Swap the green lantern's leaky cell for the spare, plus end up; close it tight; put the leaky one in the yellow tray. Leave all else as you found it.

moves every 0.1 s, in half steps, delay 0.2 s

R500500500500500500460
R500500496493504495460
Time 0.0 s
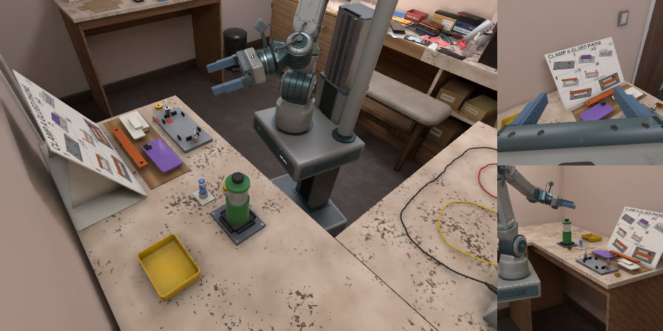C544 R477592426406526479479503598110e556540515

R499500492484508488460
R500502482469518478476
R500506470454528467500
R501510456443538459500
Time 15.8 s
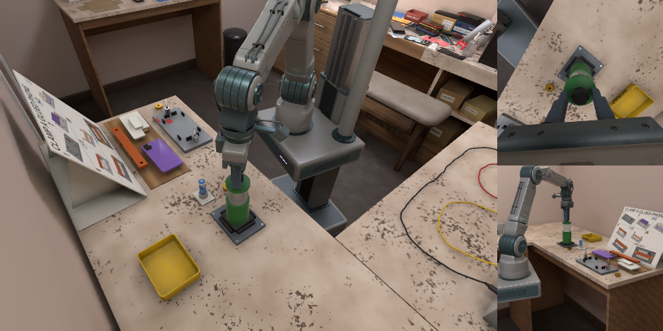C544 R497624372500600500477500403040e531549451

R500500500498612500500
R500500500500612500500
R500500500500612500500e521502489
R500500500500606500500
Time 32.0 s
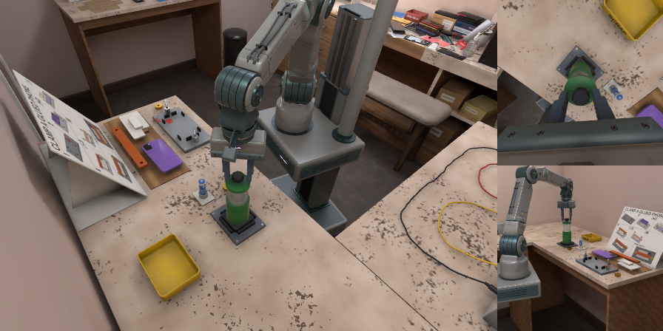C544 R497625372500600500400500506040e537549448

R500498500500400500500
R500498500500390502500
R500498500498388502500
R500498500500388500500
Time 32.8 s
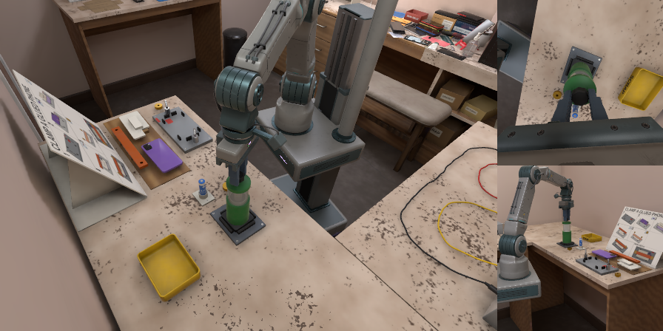C544 R497625372500600501467500406026e532549451

R500498500500386500500
R500498500500386500500
R500498500500388500500
R500498500500388498500
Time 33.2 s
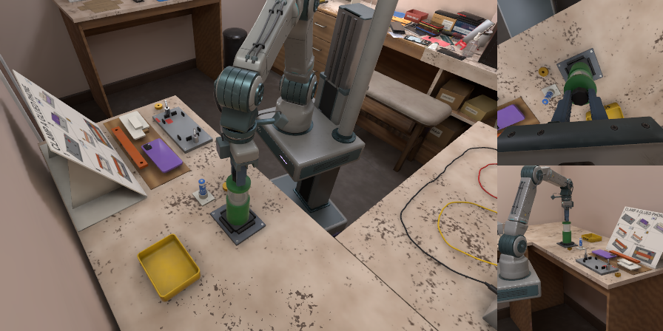C544 R497625372500600500544501410026e529549452

R500498500500386498500
R500498500500386500500
R502498500500388500500
R502498502500388500500
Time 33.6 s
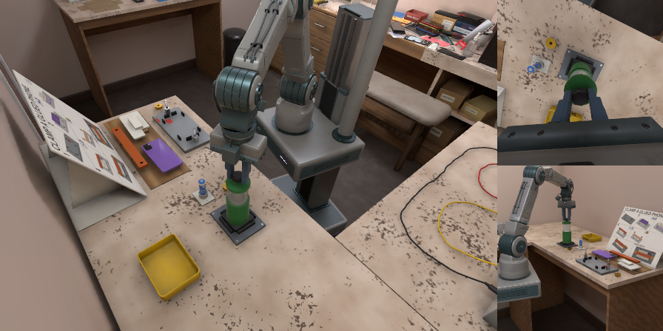C544 R497625372500600500595500469026e526549453

R500498502500386500500
R500498502500386500500
R500498500502388500500
R500498500502388500500
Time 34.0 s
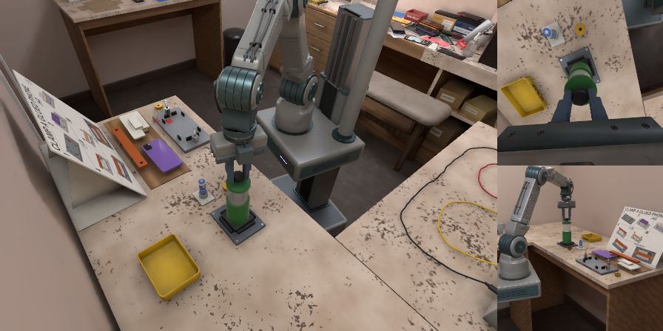C544 R497625372500600500589500546026e522549455

R500498500500388500500
R500498502500386500500
R500498502500386500500
R500498500502388500500
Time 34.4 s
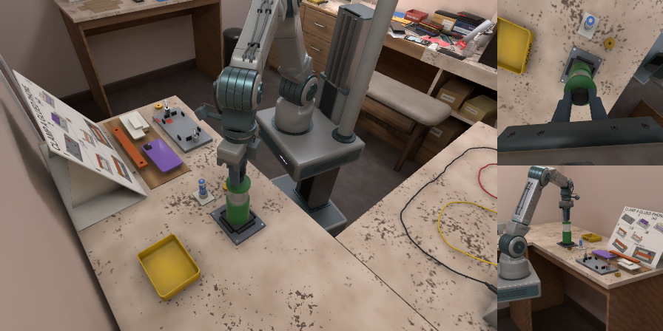C544 R497624371500600500529500596026e519550456

R500500500502388500500
R500500500500388500500
R500498502500394500500
R500492502500430500500
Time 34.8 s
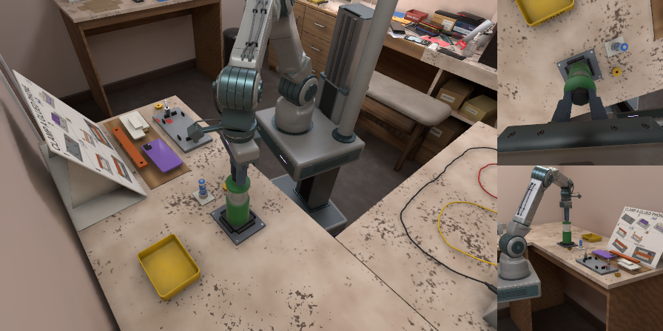C544 R497624371500600501452499588026e514551457

R500486500
R500478500
R500474500
R500482500
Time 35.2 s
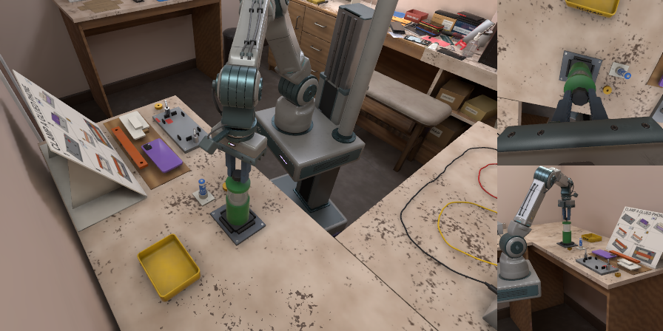C544 R497623372500600500415500553026e511552458

R500492500
hold
hold
R505492505500502500500
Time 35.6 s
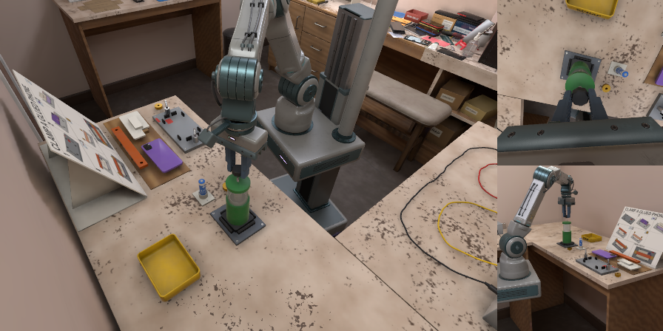C544 R497619372500600500416500554026e512551458

R512484515500508500500
R528480533500522500500
R544486549500538500500
R554512560500550500500
R554544562500556500500
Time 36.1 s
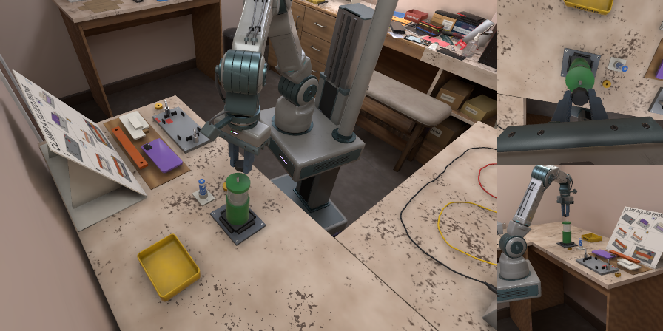C544 R500617375500600500419500559026e515549461

R547574555500556498500
R542592543500552498500
R530604533500550500500
R521608526500546500500
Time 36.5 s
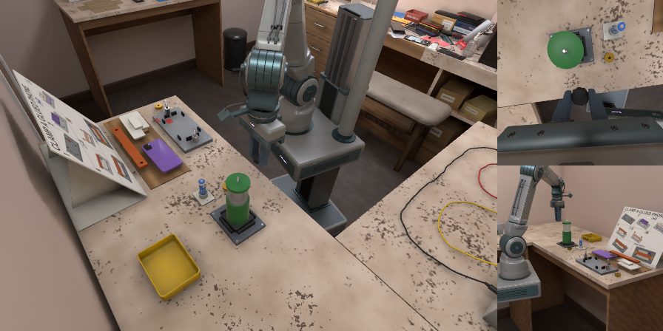C544 R510624386500600500447500585026e526543470

R512608517500536500500
R505606509500526500500
R500594504500514500500
R498578502500506500500
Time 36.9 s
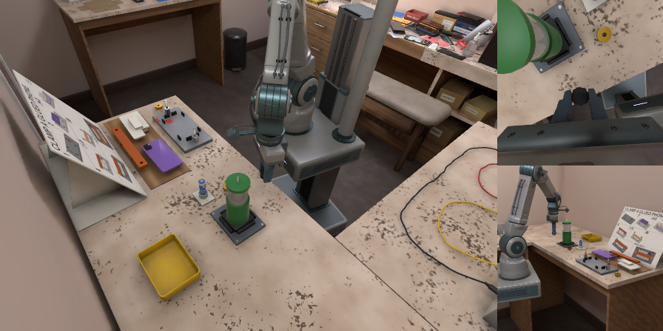C544 R515646392500600500476500597026e525543468

R498556500e488516471
R500538500e495510478
R500520500
R498510500
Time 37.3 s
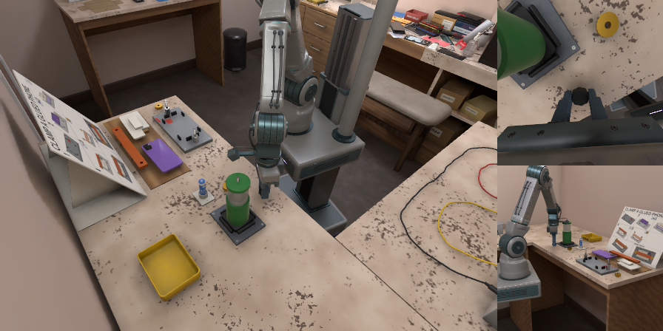C544 R515663393500600501483500598026e520548460

hold
hold
R500500500500500500540
R500500500500500500540
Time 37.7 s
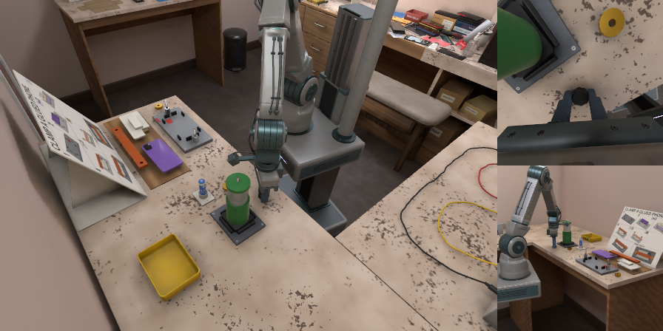C544 R515666393500600500482500598026e519548458

R500500500500500500540
R500500500500500500519
hold
hold
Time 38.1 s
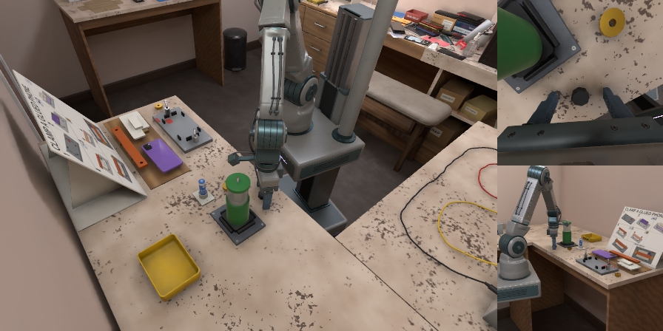C544 R515666392500600500482500598084e519548458

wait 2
R500488500
R500476500498500500500
R500458498493496507500
R497446494488490518500
R492438485478480537500
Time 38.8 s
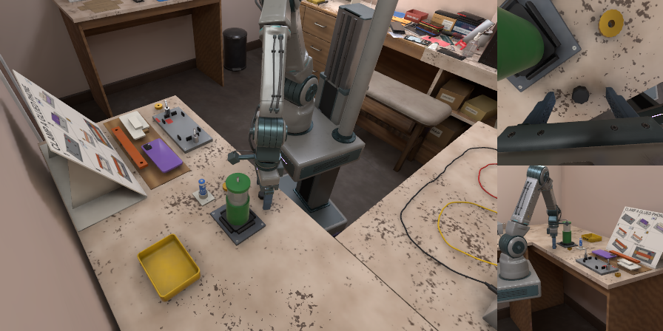C544 R515663392500600500483500598084e520548459

R485436478470470552500
R479440472467468560500
R474442469469468562500
R474452467473472562500e546492517
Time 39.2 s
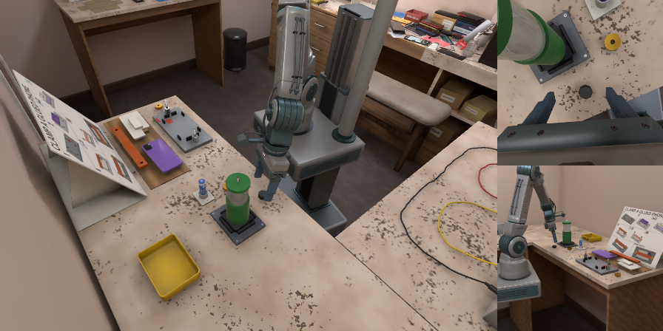C544 R513652390478596485469508595084e532542469

R476460465477474563500e532498496
R482470466481478557500
R486480469485484544500
R493490479489490529500
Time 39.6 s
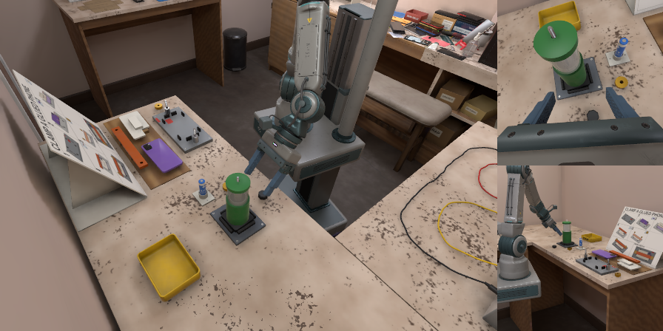C544 R508642383447575460446507584084e542540473

R499496488
hold
hold
R491506495
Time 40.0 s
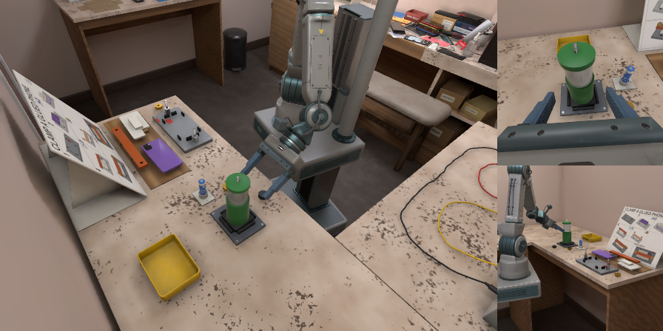C544 R506639379435558450439500579084e542541468

R484514488
R471526479
R464532472
R458536471
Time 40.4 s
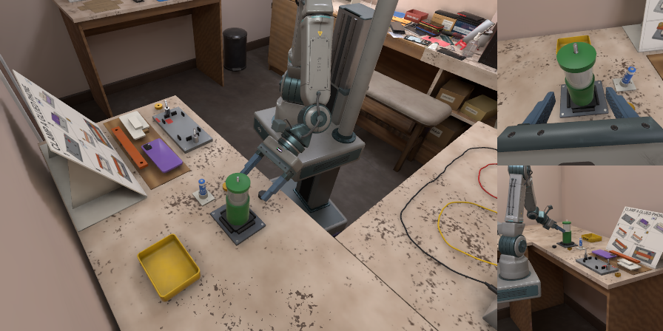C544 R505640377435558450439500579084e541542466

R460534471
R469528478500500502500
R478520483
R487510492
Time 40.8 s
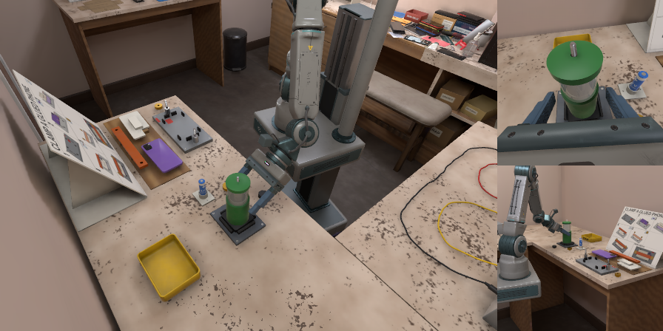C544 R497647372435558450439500579084e536545457

hold
hold
hold
R500500500500500500460
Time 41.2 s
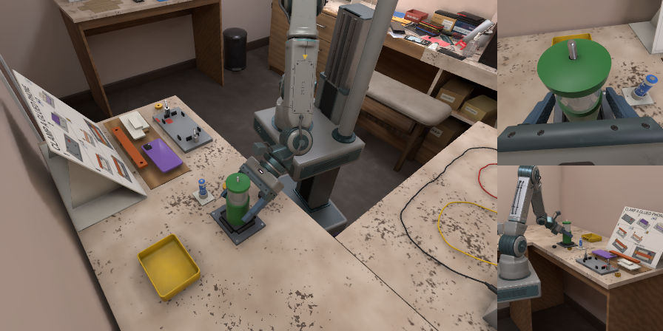C544 R494650369435557450439500579084e534547453

R500500500500500500460
R500500500500500500460
R502500500500500500490
R500496500500500500490
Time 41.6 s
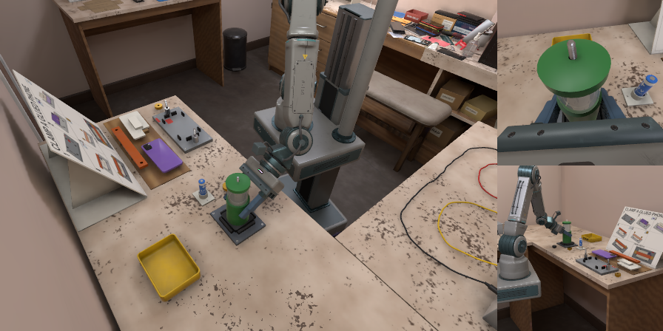C544 R494650369435557450439500579059e534547453

R500490502500500500490
R500480502
R500472502
R500470500
R500474500
